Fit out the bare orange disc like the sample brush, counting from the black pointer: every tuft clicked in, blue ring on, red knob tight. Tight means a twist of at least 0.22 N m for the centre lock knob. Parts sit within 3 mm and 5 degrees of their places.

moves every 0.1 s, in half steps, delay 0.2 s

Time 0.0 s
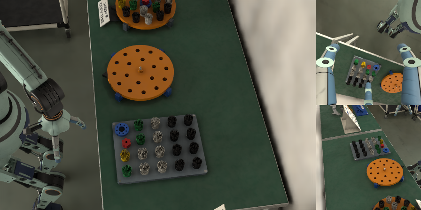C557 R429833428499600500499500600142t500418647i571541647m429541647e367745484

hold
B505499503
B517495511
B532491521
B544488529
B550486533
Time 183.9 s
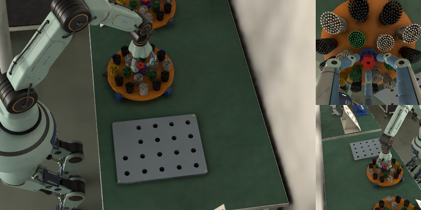C557 R491888548500600500568500427048t500468647i527516646m473517646e437768507

R500500500500388498500
R500502500500388498500
R500500500498388500500
R500500500498388500500
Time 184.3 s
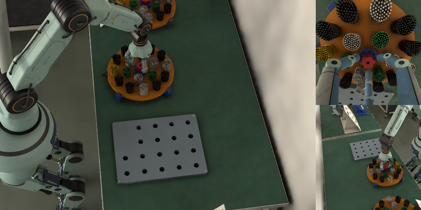C557 R491888548500600500600500504048t500468647i527516646m473517646e437768506

R500500500500388500500
R500500498500388500500
R500500500500386498500
R500500500500388498500
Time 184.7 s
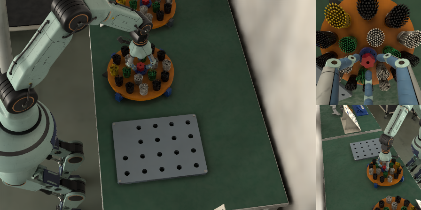C557 R491888547500600500562500578048t500468647i527516646m473517646e437768506

R500500500498388500500
R500500500498386500500
R500500500500386498500
R500500500500386498500
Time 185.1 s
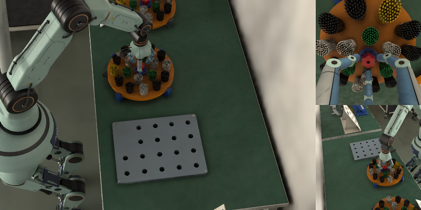C557 R491888547500600500482500598048t500468647i527516646m473517646e437768506

R498500500498386498500
R500500500498386500500
R500500500500388500500
R500500500500388498500
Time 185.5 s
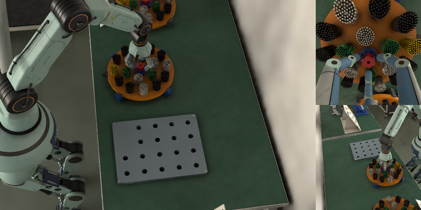C557 R491888547500600500413500550048t500468647i527516646m473517646e437768506

R500500500500388498500
R500500500498396500500
R500500500500436500500
hold
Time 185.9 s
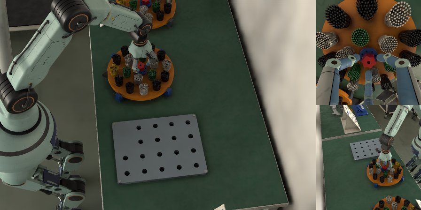C557 R491888547500600500405500470048t500468647i527516646m473517646e437768507

R500500500500496500500
hold
R500500500
Rt500506499i496498500m503497500
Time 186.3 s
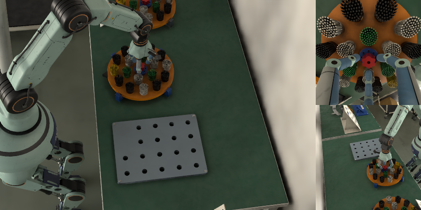C557 R491888548500600500409500460048t500468647i527516646m473517646e437768506

R500502500
R500504500t500506500m503498501
R500506500t500505500i496498500m503498500
R500506500500504500500t500504500i497498500m504498500
R500502500500524500500t500505500i497498500m505497500
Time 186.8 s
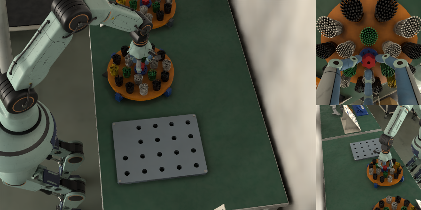C557 R491889548500600500408500460038t500475647i524514646m475514647e438769507

R500500500500550500500t500499500i501500500
R500500500500580500500t500499500m504498500
R500502500500602500500t500507497i493496497m506496497
R500500500500612500500t500520491i478488489m520488488
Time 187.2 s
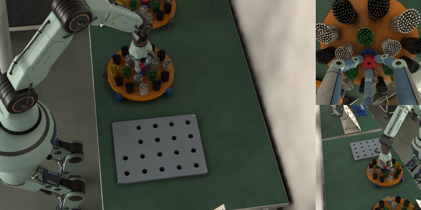C557 R491889548500600500401500486034t500476647i523513647m479512647e438769507

R500500500502614502500t500529485i467482479m532481477
R500500500502612502500t500531482i464481474m534479473
R498498500500614500500t500530483i464482475m534480474
R498498502500614500500t500529483
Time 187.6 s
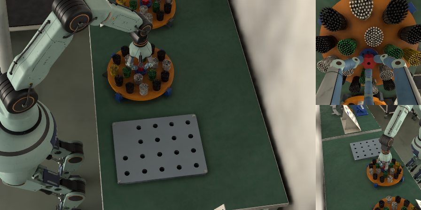C557 R491889547500600500423500564028t500479646i521511645m482511646e438769507

R498498502502614502500
R498498502502612502500
R500498502500614500500
R500498504500612500500
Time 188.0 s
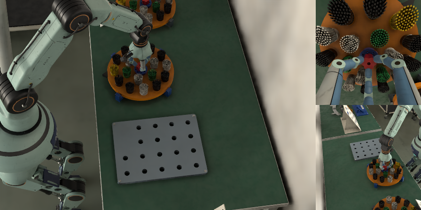C557 R491890547500600500499500600028t500479646i521511645m482511646e438769507

R500498504502614500500
R500498504502612500500
R500498504502612500500
R502498504502612500500
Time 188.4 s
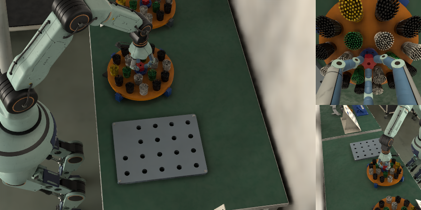C557 R491890547500600499575500566028t500479646i520511645m481511646e438769507

R502498504502614500500
R502498502502614500500
R502498502502614500500
R504498502500614500500
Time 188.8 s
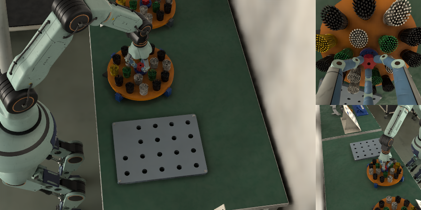C557 R491890547500600500599500487028t500479646i520511645m481511646e438769507

R504498502500614500500
R504498502502614500500
R504498500502614500500i465483475m535482475
R502498500500612500500
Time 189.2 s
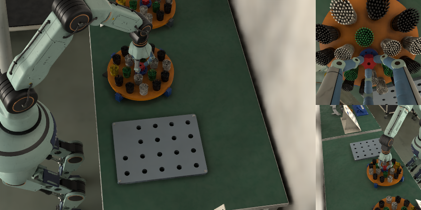C557 R491890547499600500554500416028t500479646i520511645m481511646e438769507

R502498500500614500500
R502498500500614500500
R502498498500604500500
R502498498500566500500
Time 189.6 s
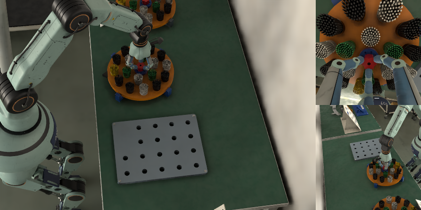C557 R491890548500600500472500404028t500480646i521511645m482512646e438769507

R500498498500522500500
hold
hold
Rt500515493i480490490m519490490
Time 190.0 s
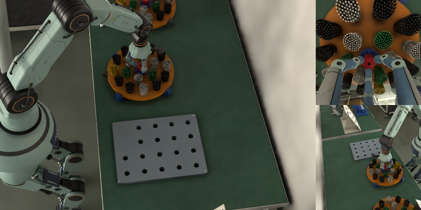C557 R491890548500600500436500423028t500480646i520511645m482512646e438769507

R500496498t500499500i499500500m501500500
Rt500498500i502501500m498501500
Rt500496500i503502500m497502500
R500496498t500492500i507504500m494504500
R500494500500496500500t500490500i507504500m493504500
R500496500500476500500t500494500i503502500
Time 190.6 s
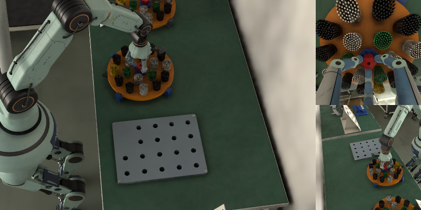C557 R491889547500600500437500423035t500476646i523513646m478513646e438769507

R500498500500452500500m497501500
R500500500500422498500
R500500500500398498500
R500500500498390500500
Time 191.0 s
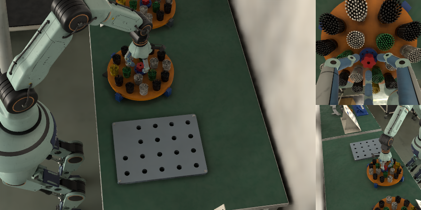C557 R491888547500600500459500409048t500468646i528516646m472516646e437768506

R500500500498386500500
R500500500500386500500
R500500500500388500500
R500500500500388498500
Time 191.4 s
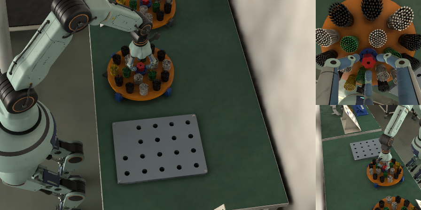C557 R491888547500600500541500409048t500468646i527515646m472516646e437769507

R500500500500388498500
R500500500500386500500
R500500500500386500500
R500500500498386500500
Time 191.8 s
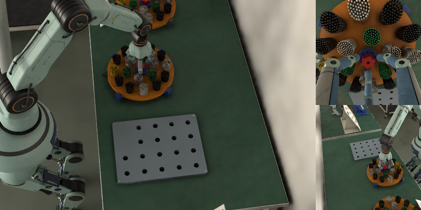C557 R491888547500600500596500471048t500468646i527515646m472516646e437768506

R500500500498386498500
R500500500500388500500
R500500500500386500500
R500500500500388500500
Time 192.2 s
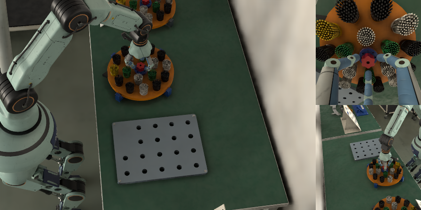C557 R491888547500600500584500554048t500468646i527515646m472516646e437768506

R500500500500388498500
R500500500498386498500
R500500500498386498500
R500500500500388500500
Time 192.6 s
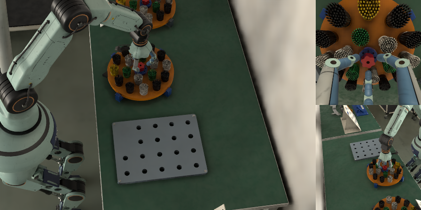C557 R491888547500600500514500599048t500468646i527515646m472516646e437768506

R500500500500388500500
R500500500498388498500
R500500500498386498500
R500500500500388500500
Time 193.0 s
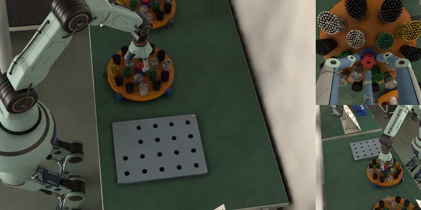C557 R491888547500600500434500576048t500468646i527515646m472516646e437768506

R500500500500388500500
R500500500500388498500
R500500500500394498500
R500500500500434500500
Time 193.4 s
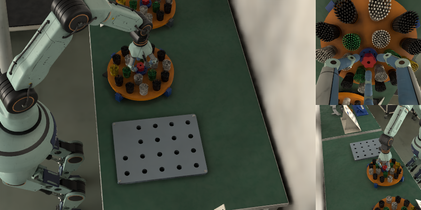C557 R491888547500600500400500500048t500468646i527515646m472516646e437768506

R500500500500476500500
hold
hold
R500502500t500504500i497499500m504498500
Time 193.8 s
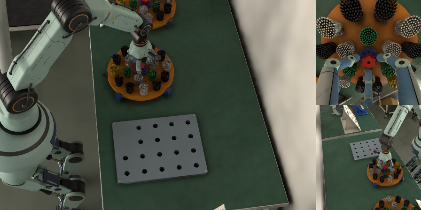C557 R491888547500600500408500460048t500468646i527515646m472516646e437768506

R500504500
R500506500t500504500m504498500
R500506500500504500500t500504500i497498500m504497500
R500502500500524500500t500504500m504497500
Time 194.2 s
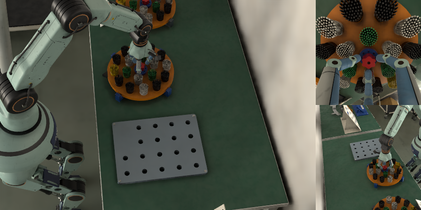C557 R491889547500600500408500460041t500472646i525515646m475515646e438769507

R500500500500550500500t500504500i497498500m504497500
R500500500500578500500t500504500i497498500m504498500
R500500500500602500500t500504500i497498501m504498500
R500500500500612502500t500504498i495497498m506496497
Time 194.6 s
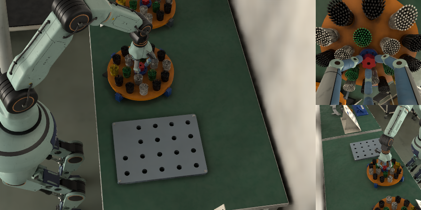C557 R491889547500600500400500495033t500476646i523513646m479512647e438769507

R500500500500612502500t500516493i480489490m520487489
R498502500500614500500t500527485i468483478m531481477
R498500500502612500500t500529483i466481475m534479474
R498500500502612502500t500529483
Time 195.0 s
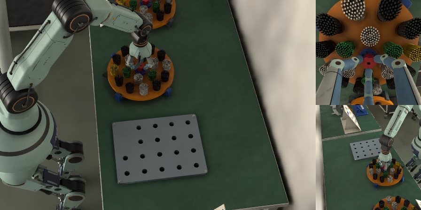C557 R491890548500600500431501572029t500477646i520511646m482511646e438769507

R498498500502612502500i468481477m533481475
R498498500500614500500
R498498502500614500500
R498498502502612502500
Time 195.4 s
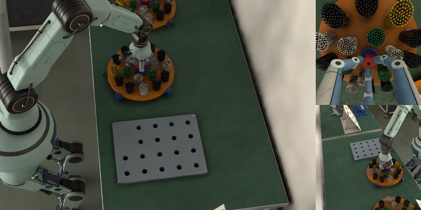C557 R491890547500600500510500599028t500478645i520512645m482510646e438769507

R500498502502614502500
R500498502502612500500
R500498502502612500500i469479476
R500498502502612500500
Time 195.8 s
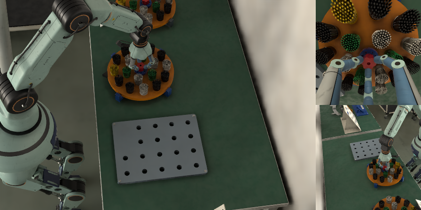C557 R491890547500600500582500557028t500478645i519512645m482510646e438769507

R500498504502614500500
R500498504502612502500
R502498502502612502500
R502498502500612500500
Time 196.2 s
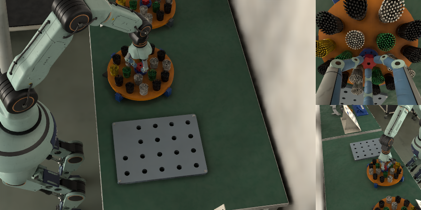C557 R491890547500600500597500476028t500478645i520512645m482510646e438769507

R502498502500614500500
R502498502502614500500
R502498502502612500500
R502498502500612500500
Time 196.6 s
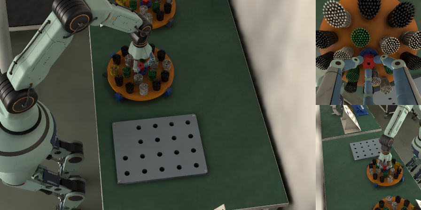C557 R491890547499600500545500411028t500478645i520512645m482510646e438769507

R502498500500614500500
R502498500500614500500
R502498500500606500500
R502498500500564500500
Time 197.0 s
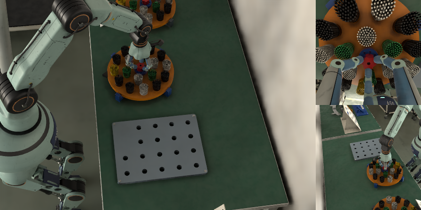C557 R491890547500600500461500408028t500478645i520512645m482510646e438769507

R502498500500522498500
hold
hold
Rt500522489i475483484m526484483
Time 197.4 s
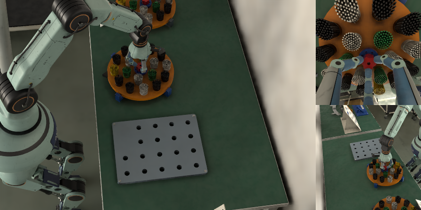C557 R491890548500600500436500423028t500478645i520512645m482511646e438769507

R502496498t500508497i491494496m509494496
Rt500499500i501500500m499500500
Rt500497500i503501500m498502500
R502494500t500496500i504502500m497502500
R500490500500496500500t500492500i507504500m493504500
R500494500500476500500i505503501m492504500
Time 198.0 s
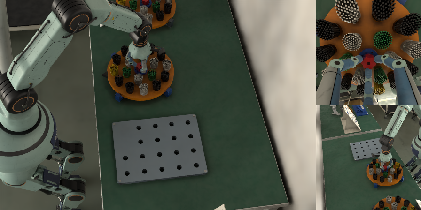C557 R491889547500600500437500423035t500475646i523513646m478513646e437769507

R500500500500450500500t500496500m495503500
R500500500500420500500
R500500500500398500500
R500500500500390500500
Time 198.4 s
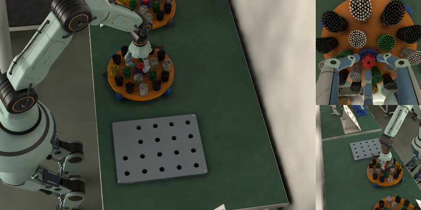C557 R491888548500600500468500405048t500468646i527516647m472516646e437768506

R500500498498388500500
R500500498498386498500
R498500500500386498500
R498500500500386500500
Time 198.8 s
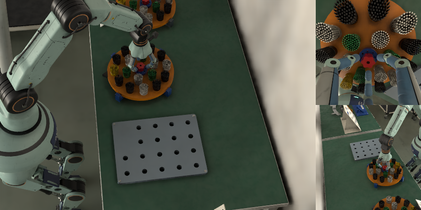C557 R491888547500600500550499413048t500468646i528516647m472516646e437768507

R500500500500386500500
R502500500500388500500
R500500500500388500500
R500500500498386498500
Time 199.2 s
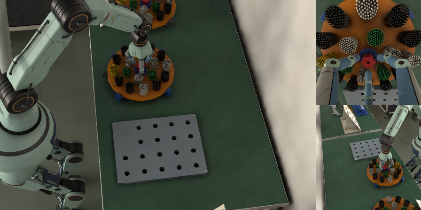C557 R491888547500600500598500482048t500468646i528516647m472516646e437768506

R500500500498386498500
R500500500500386500500
R500500500500386500500
R500500500498386500500
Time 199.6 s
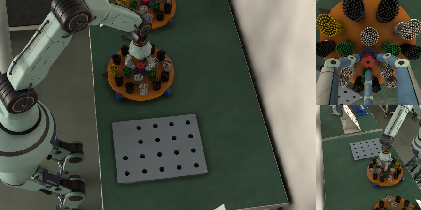C557 R491888547500600500578500563048t500468646i528516647m472516646e437768506

R500500500498388498500
R500500500500386498500
R500500500500386500500
R500500500498388500500
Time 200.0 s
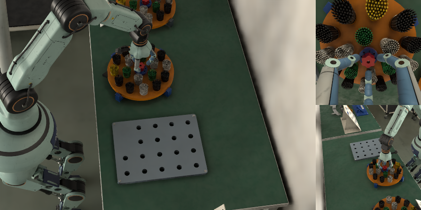C557 R491888547500600500502500600048t500468646i528516647m472516646e437768506

R500500500498388498500
R500500500500386498500
R500500500500388500500
R500500500498388500500
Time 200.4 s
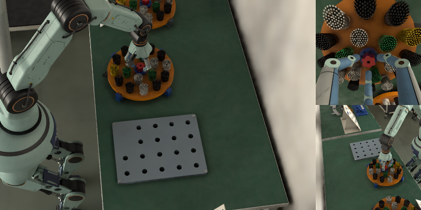C557 R491888547500600500426500567048t500468646i528516647m472516646e437768506

R500500500498388498500
R500500500500388498500
R500500500500394500500
R500500500500434500500
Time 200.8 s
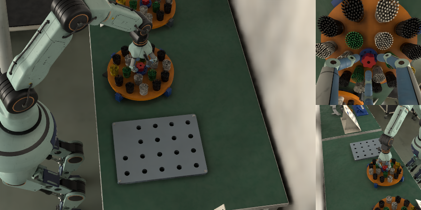C557 R491888547500600500401500488048t500468646i528516647m472516646e437768506

R500500500500478500500
hold
hold
R500504500t500504500i496497500m504498500
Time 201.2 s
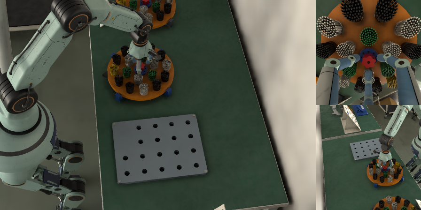C557 R491888547500600500409500459048t500468646i528516647m472516646e437768506

R500506500
R500506500i496497500m504498500
R500506500500504500500t500504500i495498500m504498500
R500504500500524500500i495498500m504498500
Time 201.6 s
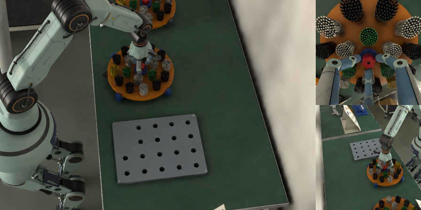C557 R491889547500600500409500459040t500472646i524514647m476514646e438769507

R500502500500550500500t500504500i495498500m504498500
R500500500500580500500t500504501i499500500m504497501
R500500502500602500500m500499500
R500500502502612500500t500509496i485492493m513491493
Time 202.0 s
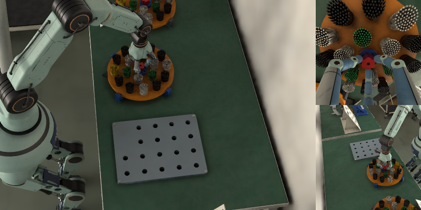C557 R491890547500600500400500496033t500476646i521512647m479513647e438769507

R500500500502616502500t500520489i470483482m526484483
R500500500500616502500t500528483i461478471m534480474
R500498500500614502500m533482475
R500498500500614500500i464479472m533482476
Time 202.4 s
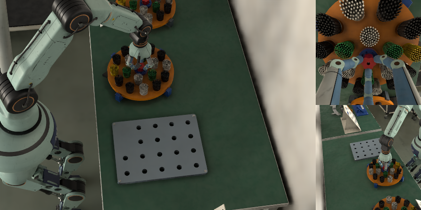C557 R491890547500600500432500573028t500478646i520512647m482510645e438769507

R500498500500616500500
R500498500502616500500i464478472
R500498500502608500500
R498498500500586500500
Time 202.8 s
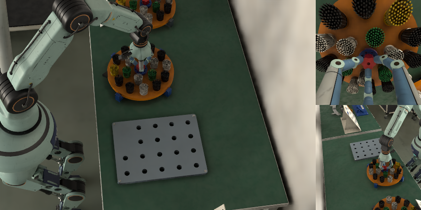C557 R491890547500600500512500599028t500478646i519512646m482510645e438769507

R498498502500560500500m533483477
R500498502500548500500
R500498502502546500500
R500498502502546500500
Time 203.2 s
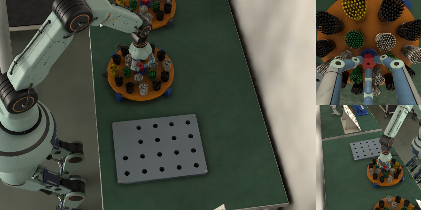C557 R491890547500600500561500580028t500478646i519512646m482510645e438769507

R500498502500546500500
R500498502500544500500
R500498502500544500500
R500498502500546500500
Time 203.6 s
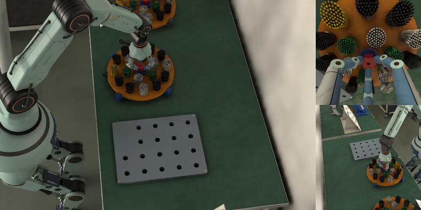C557 R491890547500600500584500554028t500478646i519512646m482510645e438769507

R500498502502546500500t500527484m533484477
R500498502502546500500
R500498502500546500500
R500498502500546500500i464477471
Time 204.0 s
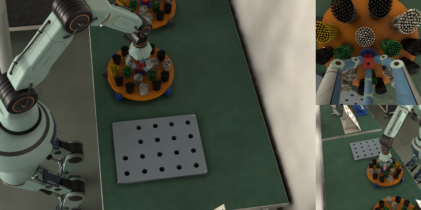C557 R491890547500600500598500522028t500478645i519512646m482511645e438769507

R500496502500544500500
R502496502502544500500
R502498502502546500500
R502496502500546500500
